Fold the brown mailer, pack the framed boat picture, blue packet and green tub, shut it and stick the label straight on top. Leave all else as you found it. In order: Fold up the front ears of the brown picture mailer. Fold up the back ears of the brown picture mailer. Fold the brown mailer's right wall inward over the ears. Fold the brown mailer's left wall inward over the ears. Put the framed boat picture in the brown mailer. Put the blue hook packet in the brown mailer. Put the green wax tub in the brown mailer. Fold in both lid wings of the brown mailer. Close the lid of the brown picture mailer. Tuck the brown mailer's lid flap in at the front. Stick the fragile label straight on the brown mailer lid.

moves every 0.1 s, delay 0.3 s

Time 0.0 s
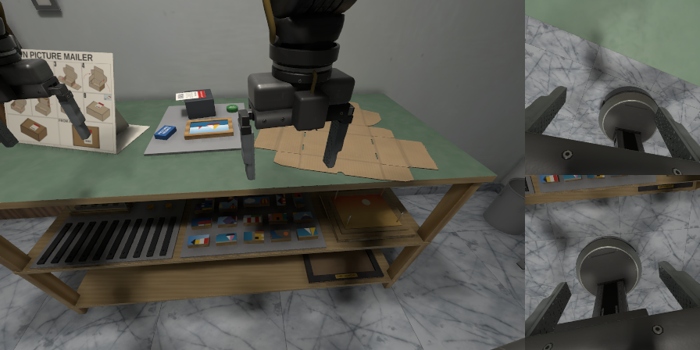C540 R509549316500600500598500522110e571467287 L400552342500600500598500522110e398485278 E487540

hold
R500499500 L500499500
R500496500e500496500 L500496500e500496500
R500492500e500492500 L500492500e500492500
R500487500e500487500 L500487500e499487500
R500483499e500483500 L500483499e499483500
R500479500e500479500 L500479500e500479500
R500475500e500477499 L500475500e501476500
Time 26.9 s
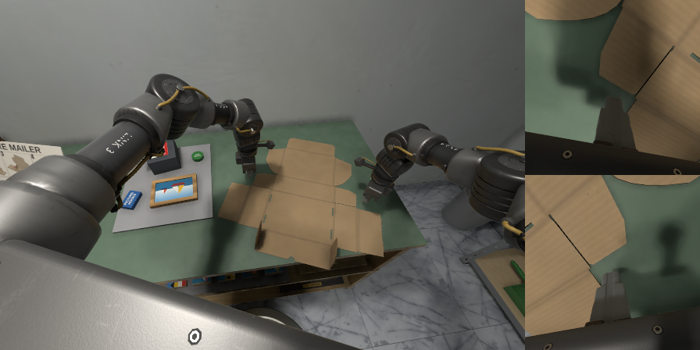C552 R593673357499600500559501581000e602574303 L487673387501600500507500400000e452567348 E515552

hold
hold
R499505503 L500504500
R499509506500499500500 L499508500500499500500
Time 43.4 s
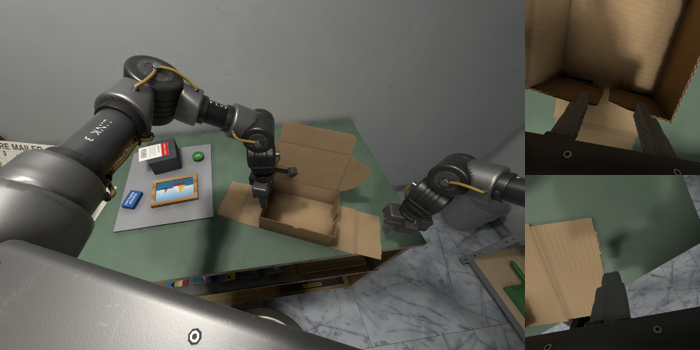C552 R604671325500600500597500474000e632570283 L502660353507600500473501404056e446558352 E515552

hold
hold
hold
hold
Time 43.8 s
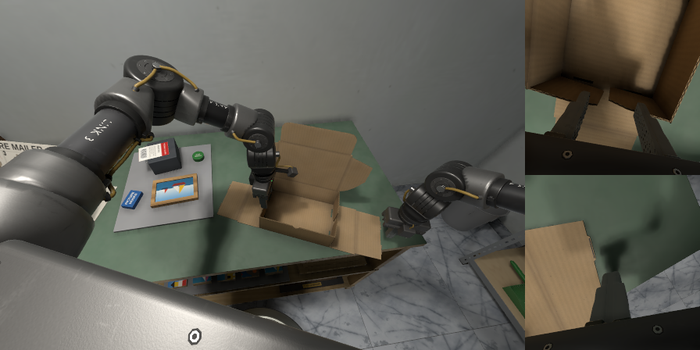C552 R604673325500600500596500473000e632571283 L503660353507600499473501404056e446558352 E515552

R501502504
R501503505
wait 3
R499505499499502500500
R497509496499503501500
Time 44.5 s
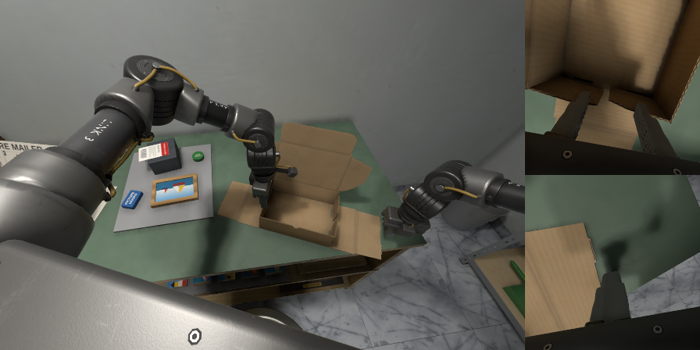C552 R604674326500600500596500474000e632571283 L503660353507600499473501404056e446558352 E515552

R497511496499503501500
R498510499
R499508503
R499507503
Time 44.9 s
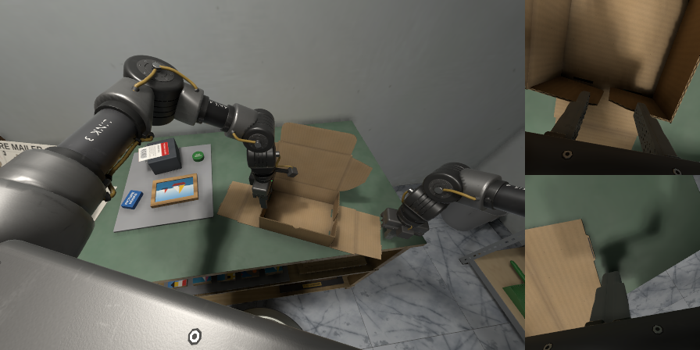C552 R604676324500600500596500471000e632573283 L503660353507600499473501404056e446558352 E515552

R498505504
R496504503
R494502504
R494502504
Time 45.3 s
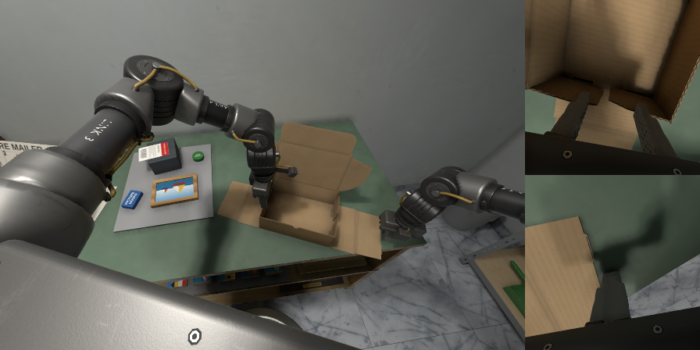C552 R603678324500600500595500470000e631575283 L503660353507600499473501404056e446558352 E515552

hold
R498502503
hold
hold
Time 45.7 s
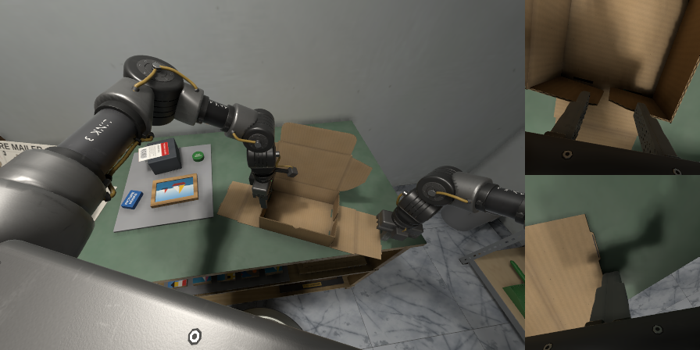C552 R601678325500600500595500470000e630575284 L503660353507600499473501404056e446558352 E515552

R498502503
hold
R497500503
R497498504
R496495504
R496493504
R495490504
R494488505
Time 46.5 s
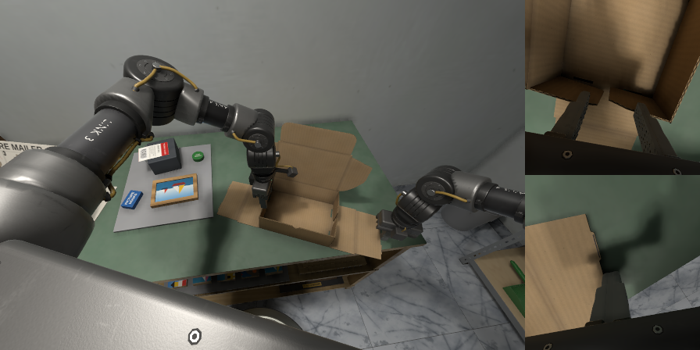C552 R601677325500600499595500470000e630574284 L502660353507600499473501404056e446558352 E515552

R492485505
R490484506
R488484507 L499513503
R485485508e497490506
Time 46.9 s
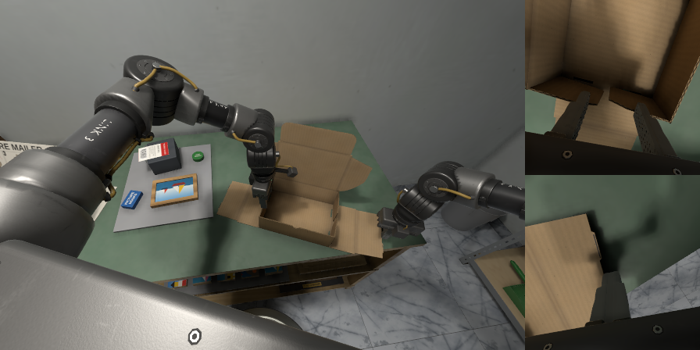C552 R600673325501600499595499470000e630572284 L502660353507600499473501404056e446558352 E515552

R484486508e495488509
R484489508e496493506
R494498505501500504500e505499495
R507508501502500506500
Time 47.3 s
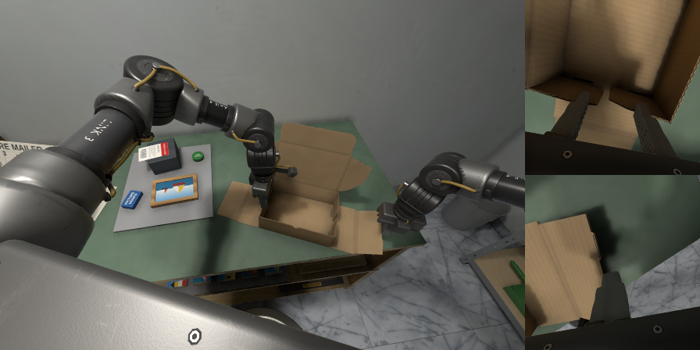C552 R598667326501600499595499470000e630569286 L502660353507600499473501404056e445558352 E515552

R517517498
R519520498500500502500
R514522499
R510523499
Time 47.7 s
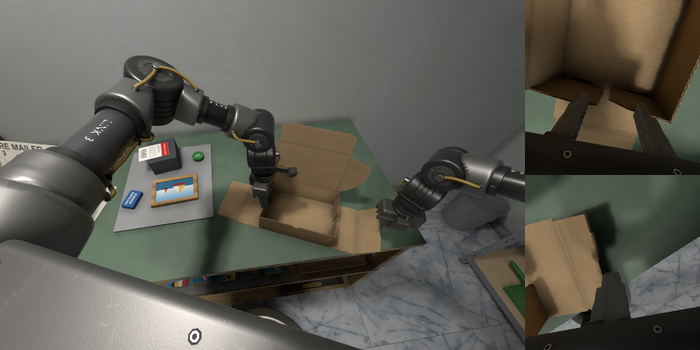C552 R597664326498600500595502470000e632567285 L503659353508600499473501404056e446558352 E515552

R504522501501500501500
R501518502501500503500
R496510504502500507500
R492501505503500511500
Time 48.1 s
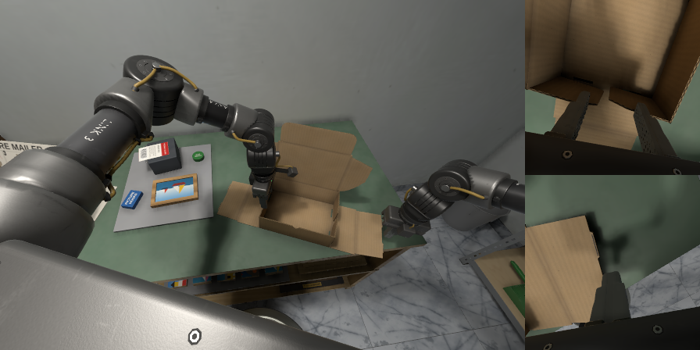C552 R602673324496600500595504470000e633573281 L503659353508600499473501404056e446558352 E515552

R490493505504500514500
R489489506504500515500
R486488507505500516500
R481489508505500517500e509501487
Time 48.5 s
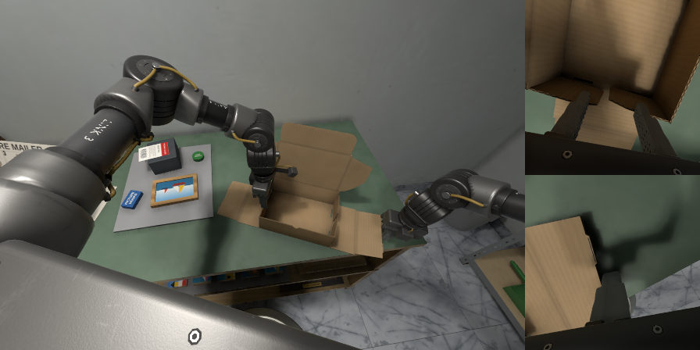C552 R601676325486599504594515470000e636575276 L503659353508600499473501404056e446558352 E515552

R474492510505500517500e505504491
R470495511504499516514
R468496511503499513500
R472492510502500508535
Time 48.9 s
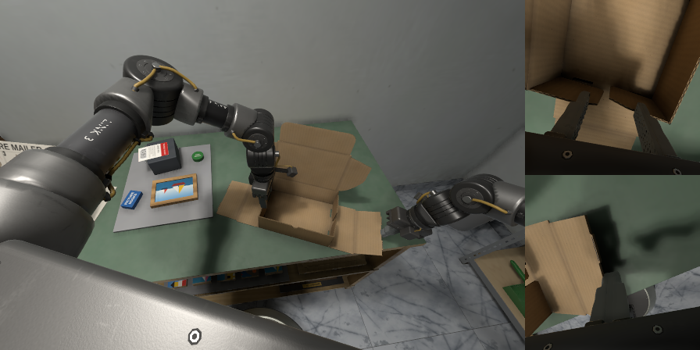C552 R596671326466593510589536472000e640574270 L502660354507600500473501404056e445558352 E515552

R478486508501500502500
R483482506499500498538
R485480506498500495500
R482480507498500493528
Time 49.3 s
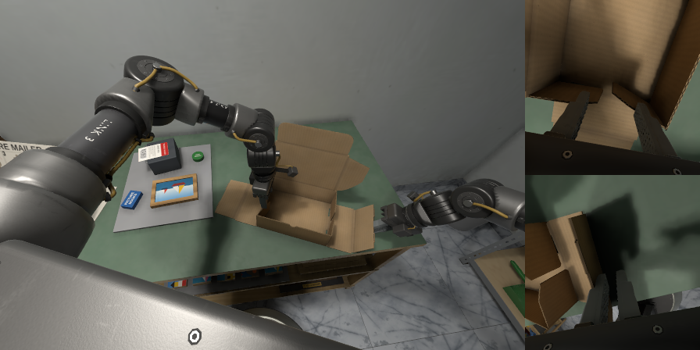C552 R587669329453587514583549474019e640577270 L503660353507600499473501404057e446558352 E515552

R478483510500499493500 L498513502
R476488513503499495513
R478494516507500496500e491498513
R481499518510500496500
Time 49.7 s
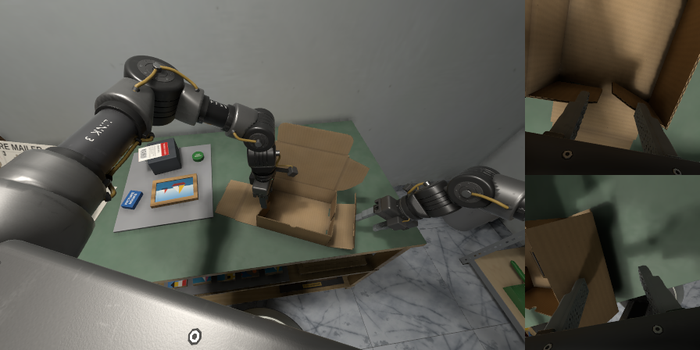C552 R581661331458590514585544473071e638573273 L503660353507600498473500404057e446558352 E515552

R483502520512500495500
R483503522514500495496
R483503523515501496500
R483504522515501496482
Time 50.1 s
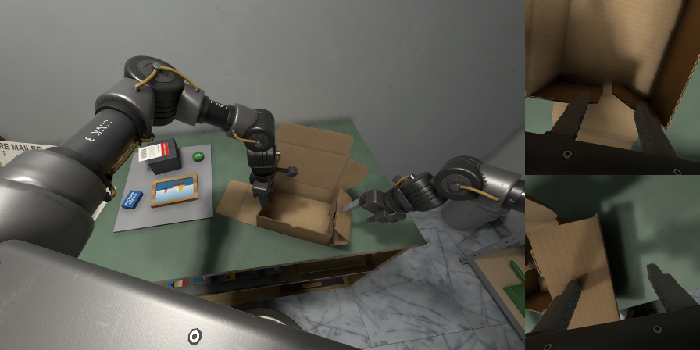C552 R573657336463591520588541477084e635572278 L503660354507600499473501404056e446558352 E515552

R482504520513501496500
R481505517510501496482
R481503514507501497500
R482504510504500497500e487504513
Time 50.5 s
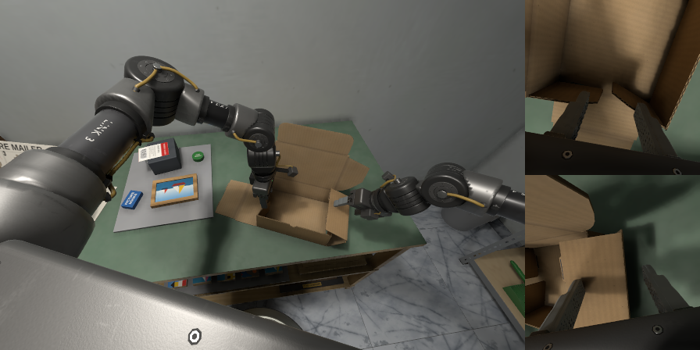C552 R566658344469587539591539486066e632577280 L503660354507600499473501404056e446558352 E515552

R489503506
R495503504500500499500
R499503502
hold
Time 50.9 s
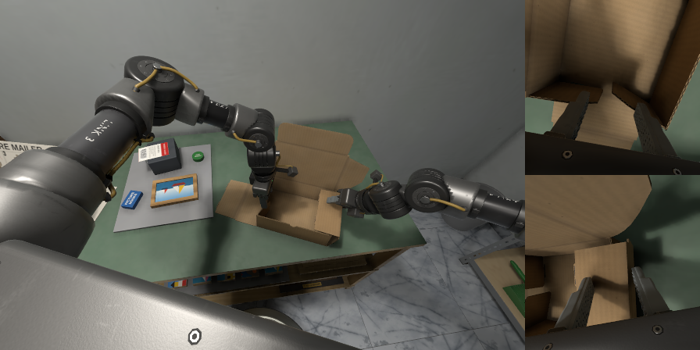C552 R559658348473584547592536488048e628579284 L503660354507600499473501404056e446558352 E515552

hold
R497503504 L494513504
R493504505499501499500 L492512506500501500500
R492509503497504493500 L491511507
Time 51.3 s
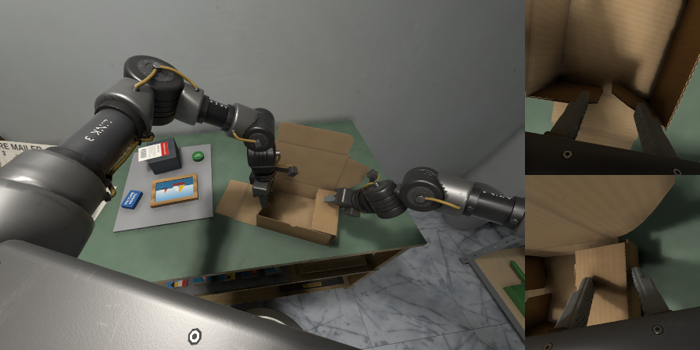C552 R559658348474584547593536488048e628579285 L503660353507600499473501404056e446558352 E515552

R493515500495507487500 L494509506
R496518500494508482500 L496508505
R499518501494508481500 L497507504
R501516502495507483500 L499507504
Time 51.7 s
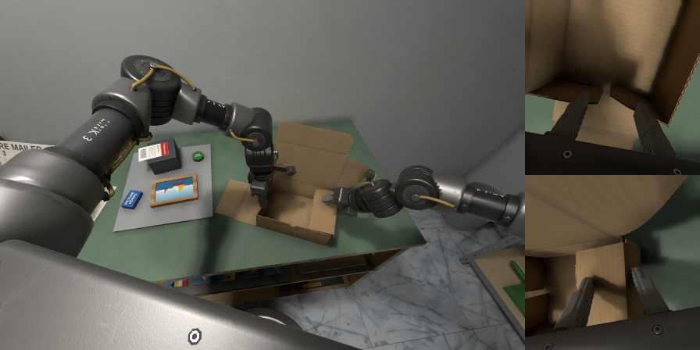C552 R556659349479586546594531484048e622579290 L501659354508600499472501404056e444558353 E515552

R502516501495507485493
R505513500496506488496
R506510500497505491490
R509508499497503493500e485499507
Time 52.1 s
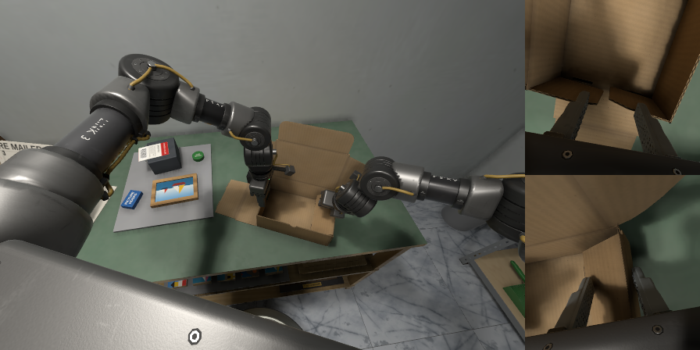C552 R556665348504591541596508474048e607580300 L501659354508600499472501404057e444557352 E515552

R510506499498502494486
R511504499498502495500
R511503498
R509503499
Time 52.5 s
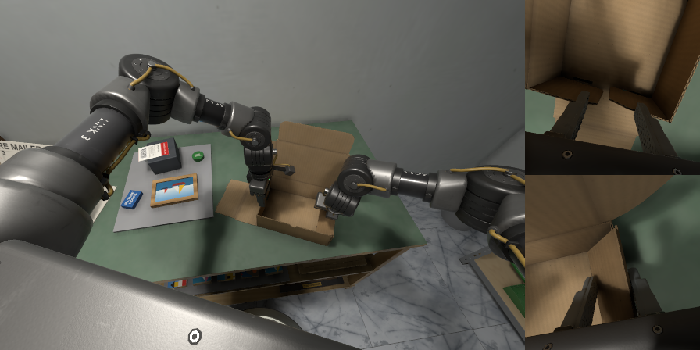C552 R558669347516592537595496468033e600580304 L501659354508600499472501404057e444557352 E515552

hold
hold
R504501500500501498489
hold
